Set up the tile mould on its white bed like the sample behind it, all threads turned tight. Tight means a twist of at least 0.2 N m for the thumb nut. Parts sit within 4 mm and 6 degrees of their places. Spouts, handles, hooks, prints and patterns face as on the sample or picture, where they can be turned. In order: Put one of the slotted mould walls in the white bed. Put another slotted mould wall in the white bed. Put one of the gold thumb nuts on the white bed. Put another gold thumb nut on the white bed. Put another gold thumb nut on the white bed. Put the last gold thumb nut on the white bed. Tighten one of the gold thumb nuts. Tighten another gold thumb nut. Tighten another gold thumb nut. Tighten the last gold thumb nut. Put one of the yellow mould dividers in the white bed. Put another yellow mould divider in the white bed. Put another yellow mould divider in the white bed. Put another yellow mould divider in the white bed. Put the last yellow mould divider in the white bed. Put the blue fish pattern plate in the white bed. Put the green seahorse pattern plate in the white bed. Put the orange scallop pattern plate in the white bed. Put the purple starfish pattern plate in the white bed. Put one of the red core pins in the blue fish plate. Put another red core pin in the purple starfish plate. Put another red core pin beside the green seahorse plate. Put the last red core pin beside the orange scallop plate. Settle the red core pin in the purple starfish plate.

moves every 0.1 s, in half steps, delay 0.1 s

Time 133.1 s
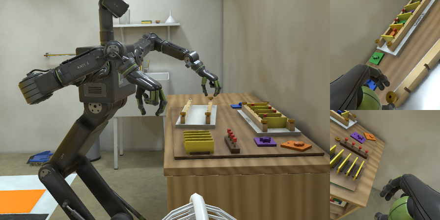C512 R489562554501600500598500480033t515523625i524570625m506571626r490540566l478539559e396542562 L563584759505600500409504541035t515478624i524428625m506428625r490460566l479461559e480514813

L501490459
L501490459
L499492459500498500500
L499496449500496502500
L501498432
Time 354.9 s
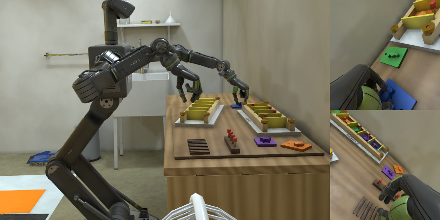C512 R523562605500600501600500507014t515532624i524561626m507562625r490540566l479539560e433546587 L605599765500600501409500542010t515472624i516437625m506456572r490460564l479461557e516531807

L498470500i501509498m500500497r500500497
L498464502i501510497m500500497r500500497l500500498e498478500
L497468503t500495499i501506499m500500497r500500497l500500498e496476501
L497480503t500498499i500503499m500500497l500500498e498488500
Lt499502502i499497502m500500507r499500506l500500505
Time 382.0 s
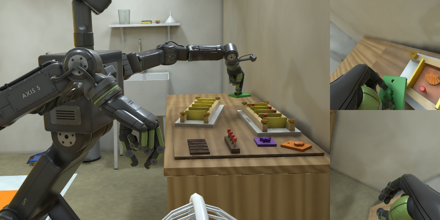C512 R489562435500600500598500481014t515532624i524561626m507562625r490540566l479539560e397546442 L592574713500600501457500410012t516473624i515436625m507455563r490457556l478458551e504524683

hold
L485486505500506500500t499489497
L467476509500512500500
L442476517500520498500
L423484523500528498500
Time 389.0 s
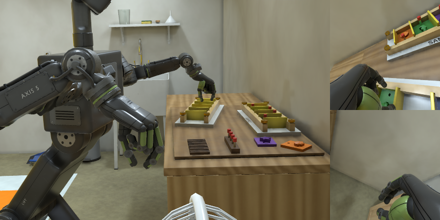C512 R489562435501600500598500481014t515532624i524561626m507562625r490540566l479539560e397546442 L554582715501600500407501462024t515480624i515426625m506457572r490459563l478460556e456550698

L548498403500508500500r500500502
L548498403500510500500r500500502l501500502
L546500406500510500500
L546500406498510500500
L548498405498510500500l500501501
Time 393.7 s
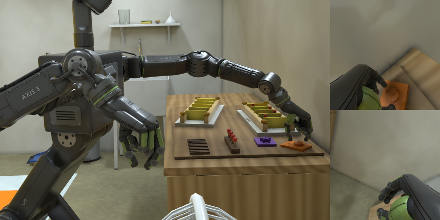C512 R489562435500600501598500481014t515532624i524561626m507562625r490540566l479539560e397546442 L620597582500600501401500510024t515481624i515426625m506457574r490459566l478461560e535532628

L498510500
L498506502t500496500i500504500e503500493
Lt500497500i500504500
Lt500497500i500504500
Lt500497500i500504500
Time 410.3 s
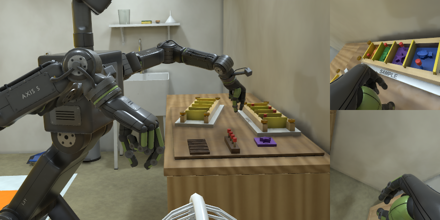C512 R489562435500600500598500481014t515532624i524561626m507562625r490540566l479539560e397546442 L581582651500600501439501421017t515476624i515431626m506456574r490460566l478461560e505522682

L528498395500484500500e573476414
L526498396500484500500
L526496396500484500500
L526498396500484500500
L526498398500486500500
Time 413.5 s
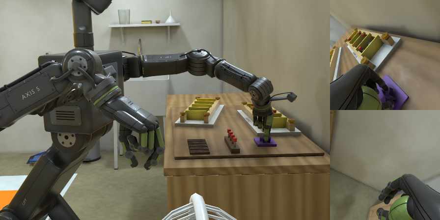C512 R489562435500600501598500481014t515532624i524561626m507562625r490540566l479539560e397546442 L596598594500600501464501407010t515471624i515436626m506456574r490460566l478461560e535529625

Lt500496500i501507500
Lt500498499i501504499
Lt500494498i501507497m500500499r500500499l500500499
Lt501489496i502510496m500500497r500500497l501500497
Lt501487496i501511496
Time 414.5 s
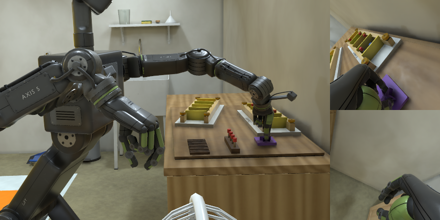C512 R489562435500600501598500481014t515532624i524561626m507562625r490540566l479539560e397546442 L596596594500600501464501407006t515469624i515439626m507456569r490460561l479461555e535529625

L498468502i501506498
L498480502t501493499i501507498m500500498l500499499e499484496
Lt500492498i501508497r500499499l500499499
Lt500490497i501509497m500499498r500499498l500499498
Lt501489497i502510497m500499498
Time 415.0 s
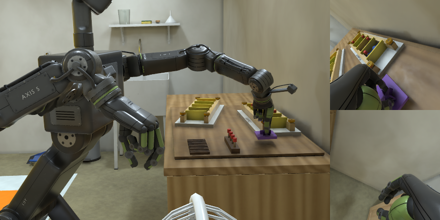C512 R489562435500600501598500481014t515532624i524561626m507562625r490540566l479539560e397546442 L596591594500600501464501407007t515469624i516439625m507456566r490459559l479459553e535525625

L498496502t501488497i502511497m500499498r500499498
L497484503500502500500m500500498
L495466507500508500500t501489497i501512496l500500499
L490446521500516500500r499499499
L482434537500524500500
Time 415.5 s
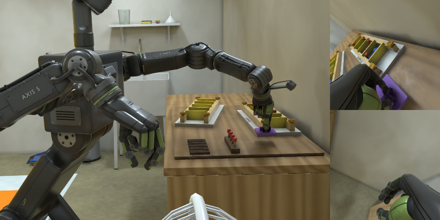C512 R489562435500600501598500481014t515532624i524561626m507562625r490540566l479539560e397546442 L595586595500600501460501409006t515468624i516439626m507455563r490458557l478459551e534523627

L471448562500530500500
L461470581500534500500
L456488588500536502500e454486615
L456496586500536502500e446492608
L459498581500534502500
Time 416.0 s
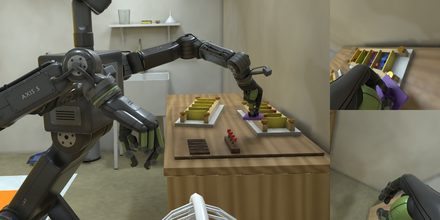C512 R489562435500600501598500481014t515532624i524561626m507562625r490540566l479539560e397546442 L586577614500600502434501425006t515468624i515439626m507455563r490457556l478459551e526515653

L461498581500534502500
L460498579500536500500
L460500579500536500500
L462498576500534502500
L463498574500534502500
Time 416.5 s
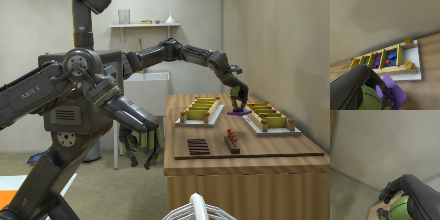C512 R489562435500600501598500481014t515532624i524561626m507562625r490540566l479539560e397546442 L575577638499600502412500453006t515468624i515439626m507455563r490457556l478459551e502522684

L463498572500536500500
L463498574502536500500
L461498574502536500500
L461498574500536500500
L463498574500536500500e415554521
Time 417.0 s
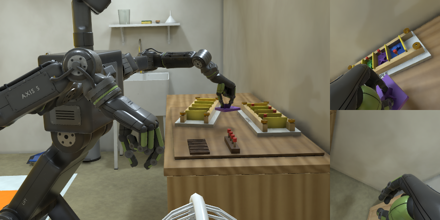C512 R489562435500600500598500481014t515532624i524561626m507562625r490540566l479539560e397546442 L566577656499600503402500482006t515468624i515439626m507455563r490457556l478459551e482532695

L464498576502536500500e423552513
L462500576502536502500e433550505
L462498578502536502500
L462498578502536500500
L459500583502536500500
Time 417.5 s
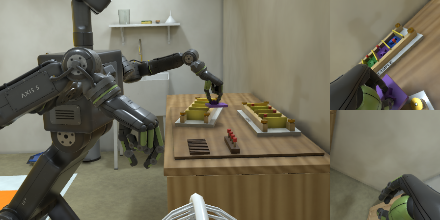C512 R489562435500600500598500481014t515532624i524561626m507562625r490540566l479539560e397545442 L556577677500600504401499515006t515468624i515439626m507455563r490457556l478459551e462546698

L458498585502536500500
L456498588502536502500e481520496
L458500585502534502500
L462504576502528500500
L474506557502520500500
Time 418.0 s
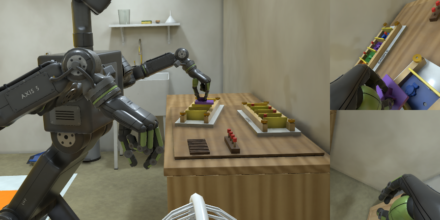C512 R489562435501600500598500481014t515532624i524561626m507562625r490540566l479539560e397546442 L544578700501600504411499545006t515468624i515439626m507455563r490457556l478459551e454552697

L484510536502514502500
L491506516
hold
L502498498500500500500
hold
hold
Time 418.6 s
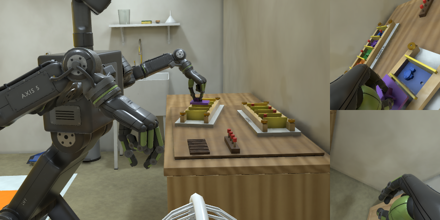C512 R489562435501600500598500481014t515532624i524561626m507562625r490540566l479539560e397546442 L540579707501600504415498553006t515468624i515439626m507455563r490457556l478459551e454552697

hold
hold
L502498498
L503498495
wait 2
L500506500498502498500
L500514502495504497500
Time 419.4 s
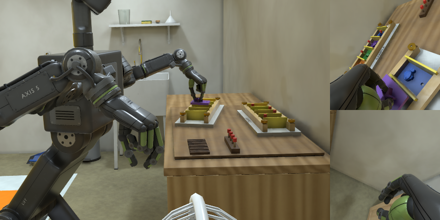C512 R489562435501600500598500481014t515532624i524561626m507562625r490540566l479539560e397546442 L541580707501600504415498553006t515468624i515439626m507455563r490457556l478459551e454551697

L500514502496504499500
L500510500
L500506498
L500506498
hold
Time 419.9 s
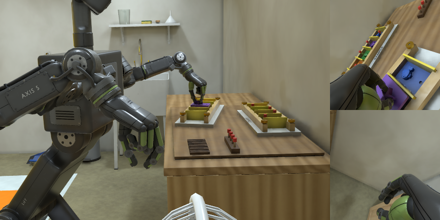C512 R489562436501600500598500481014t515532624i524561626m507562625r490540566l479539560e397546442 L541583707502600502416501555006t515468624i515439626m507455563r490457556l478459551e454552697

hold
hold
L502504498502500498500
L502510498503500495500t502489497
L500510500
L500508500
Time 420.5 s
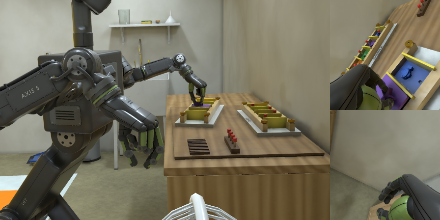C512 R489562435501600500598500481014t515532624i524561626m507562625r490540566l479539560e397546442 L541585707503600503416501555006t516468624i515439626m507455563r490457556l478459551e452553697

L502506498
L502506498
hold
hold
hold
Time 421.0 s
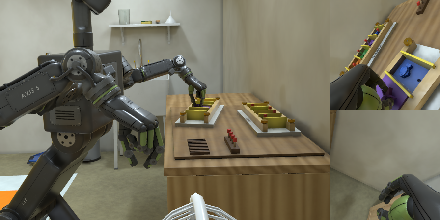C512 R489562435501600500598500481014t515532624i524561626m507562625r490540566l479539560e397546442 L541587707504600503416502555006t516468624i515439625m507455563r490457556l478459551e452554697

hold
L502514498502500502500e499510496
L502530498
L502530498502500500500
L500522498t500492498i501508498
L502512498t500497499i500503499
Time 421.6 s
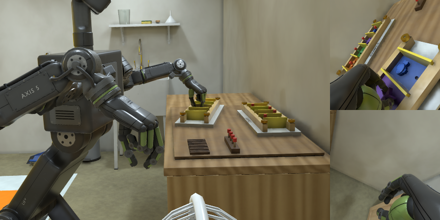C512 R489562435500600500598500481014t515532624i524561626m507562625r490540566l479539560e397546442 L541592707503600504416501555006t516468624i515439625m507455563r490457556l478459551e452555696

Lt500501500i500499500
L503498497t500503500i500497500
L503498497
hold
Lt500501500
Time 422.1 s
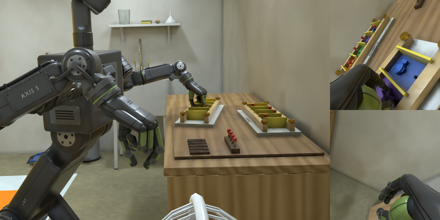C512 R489562435501600500598500481014t515532624i524561626m507562625r490540566l479539560e397546442 L541594707504600504416501555011t516472624i515436626m507455563r490457556l478459551e451556696

hold
hold
L502476498
L502452498
L502446500t500499500i500499500m500500502r500502502l500501501
L500454500m500501507r500501504l501502505
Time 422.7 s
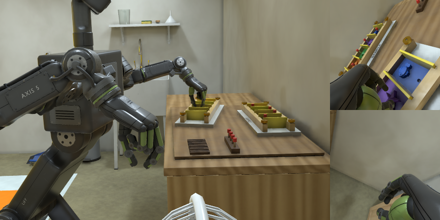C512 R489562435501600500598500481014t515532624i524561626m507562625r490540566l479539560e397546442 L541587707504600504416501555012t516472624i515436626m507455563r490457556l478459551e452554696

L500472500m500500506r501503505l500501504
Lt499500500m500503505r500501506l500501503
Lm500502504l500500502
Lm499500505r500499503
Lm499499502r500500501l501500502
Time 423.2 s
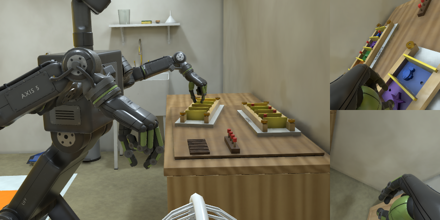C512 R489562435501600500598500481014t515532624i524561626m507562625r490540566l479539560e397546442 L541583707504600504416501555010t515471624i515435626m507458571r490460563l478460556e453552697

Lt500504501i500494501m499500504
Lt499516502i500481502m499497520r500501501l500500502
Lt500530501i502470501m499477544r500500501l500500502
Lt500534498i506468498m499445547r500500501
Lt501526496i505479496m500446531r500500501
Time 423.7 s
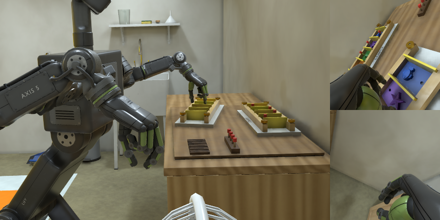C512 R489562435501600500598500481014t515532624i524561626m507562625r490540566l479539560e397546442 L541583707504600504416501555062t515498626i518405627m505437616r490460565l478460559e453552697

Li506489497m502458509r500500501
Lm502481500
hold
Lm500497500
hold
hold
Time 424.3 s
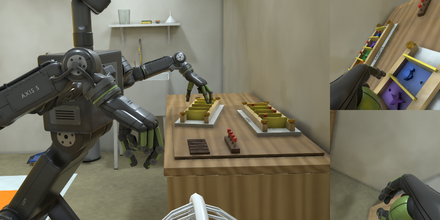C512 R489562435501600500598500481014t515532624i524561626m507562625r490540566l479539560e397546442 L541583707504600504416501555096t515512623i523397625m506394625r490460566l478460559e453552697

hold
L504486483t500483502i500510500m500511500
L508476461t500482502i500511500m500512500e502502500
L512480434t500484501i500511500m500512500e502504500
L515488411t500488500i500510500m500512500e500502500
L516494396498500502500t500487500i500512500m500512500e500500500
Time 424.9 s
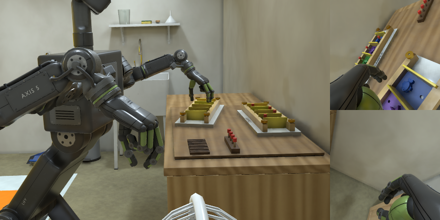C512 R489562435500600500598500481014t515532624i524561626m507562625r490540566l479539560e397546442 L544579694504600505416500555069t515493624i523410626m506408625r490460566l478460559e453553697

L517498392t500485500i500511500m500512500e509492502
L519498391498498500500t500488500i500511500m500512500e515488503
L517500394t500491500i500512500m500512500e521486503
L517498394t500493500i500512500m500512500e531482503
L517500392498500500500t500498500i500506500m500505500
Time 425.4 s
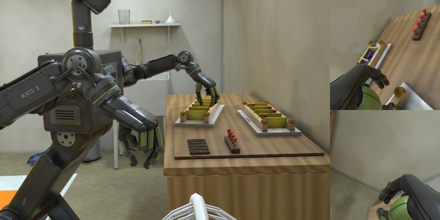C512 R489562435501600500598500481014t515532624i524561626m507562625r490540566l479539560e397546442 L548579667503600504416500554035t515477625i523427626m506426625r490460566l478460559e456550697

L517498394498498500500t500497500i500505500m500505500
L517500394498498502500t500498499m500502499
L517498394t500493498i500504499m500504499r500500498l501500499
L517498394498498500500t500498500i500502500m500501500r500499500l501500500
L517498394t500496499i500503499m500502499r500500499l500500499
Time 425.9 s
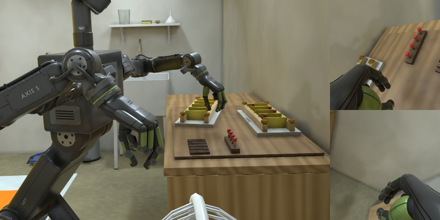C512 R489562435500600500598500481014t515532624i524561626m507562625r490540566l479539560e397546442 L552579638502600504415500553022t515471623i523435625m506433625r490460565l479460559e471540698

L517500394498498500500t500502500i501500500m500500501r500500501l500500501
L517498394t500502500i500498500m500501500
L517498392m500500501e593440450
L517498394496498501500t500502501e591440439
L516496396
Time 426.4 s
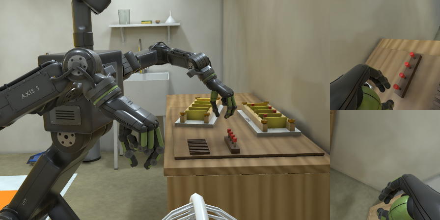C512 R489562435500600500598500481014t515532624i524561626m507562625r490540566l479539560e397546442 L557579608501600503415500552023t515472624i523434625m506433625r490460566l479460559e495525688

L515498394
L516500396
L515510404
L512518417498498500500e555488424
L507524447e535496447
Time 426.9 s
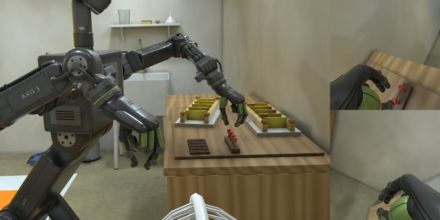C512 R489562435500600500598500481014t515532624i524561626m507562625r490540566l479539560e397546442 L561581580501600502414500551024t515473624i523434625m506433625r490460566l479460559e517515667

L501524479
L500516498
hold
hold
hold
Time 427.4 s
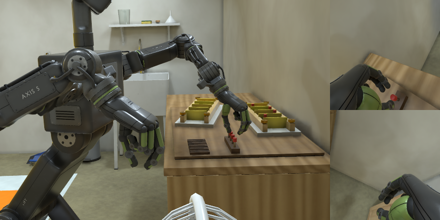C512 R489562435500600500598500481014t515532624i524561626m507562625r490540566l479539560e397546442 L562585575501600501414500551024t515473624i523434625m506433625r490460566l479460559e522515659

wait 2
L498498502
hold
L497498505
hold
L497498505
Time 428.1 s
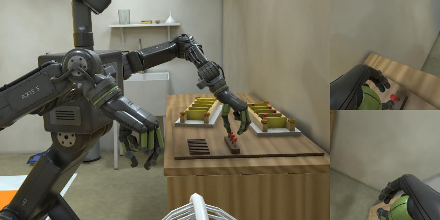C512 R489562435500600501598500481014t515532624i524561626m507562625r490540566l479539560e397546442 L562585575501600501414500551024t515473624i523434625m506433625r490460566l479460559e522515659

hold
hold
L498514502
L498528502
L498532502
L498524502t500495500i500504500m500505500
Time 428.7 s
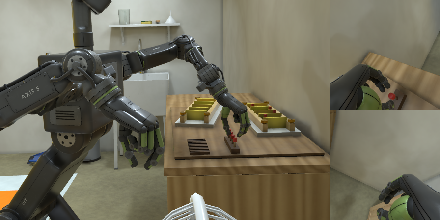C512 R489562435500600501598500481014t515532624i524561626m507562625r490540566l479539560e397546442 L562588575501600501414500551024t515473624i523434625m506433625r490460566l479460559e523517660

L498514502
L498506502t500495500i500505500m500506500
Lt500496500i500505500m500506500
L498498502t500496500i500505500m500505500
Lt500496500i500505500m500506500
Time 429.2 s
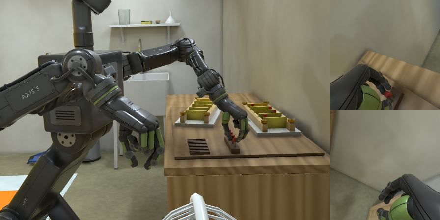C512 R489562435500600501598500481014t515532624i524561626m507562625r490540566l479539560e397546442 L562592575501600501414500551013t515467624i523439625m506440626r490460566l479460559e524519659

Lt500495500i500505500m500506500
Lt500499500i500502500m500501500
Lt500494498i500502499m500502498r500500499
Lt501489496i499504498m500504497r500500497l500500498
L498496502t501486495i499505498m500506497
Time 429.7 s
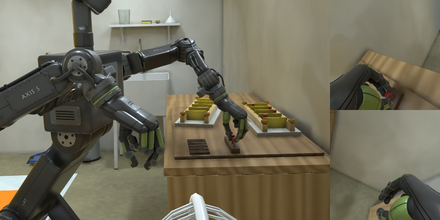C512 R489562435500600501598500481014t515532624i524561626m507562625r490540566l479539560e397546442 L562592575501600501414500551008t515466625i524443626m506444626r490460566l479460559e524519659

L498484502i499506498r500500497l501500497
L498470502i499507497m499507497r500500497
L497460503l501499498e493476504
L497456503r500500497l500500498
L498462502
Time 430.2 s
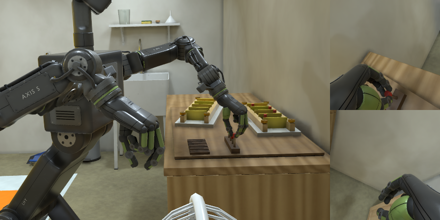C512 R489562435500600501598500481014t515532624i524561626m507562625r490540566l479539560e397546442 L562587575501600501414500551004t516463624i524443625m506445625r490460561l479460556e522516660

L500470502i498508497m500504498r500500497l500500498
L500480502
Lr500499498l500499498
hold
hold
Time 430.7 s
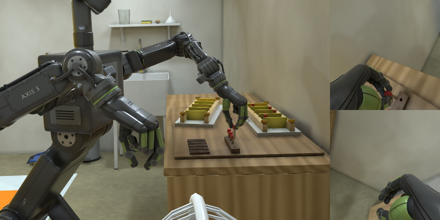C512 R489562435500600501598500481014t515532624i524561626m507562625r490540566l479539560e397546442 L562581575501600501414500551003t516463624i525442625m506446625r490460558l479459553e521513660

L497482505t502483494i497511496m500506497r499499499l500499499
L495464513t502481493i497512496m500507497
L490452537i497513495m500507496r500499499l500499499
L482454566r500499499
L477468587l500500499e438508578
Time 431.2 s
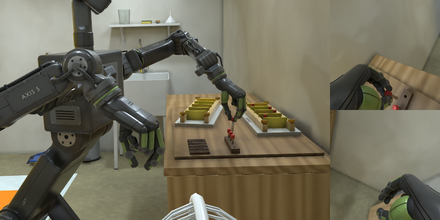C512 R489562435500600501598500481014t515532624i524561626m507562625r490540566l479539560e397546442 L560573580501600501414500551003t516462624i525442625m506446625r490458557l478458552e518511664

L473488600r500499499e427524584
L470498605
L472498603
L472500603498500502500
L472500603
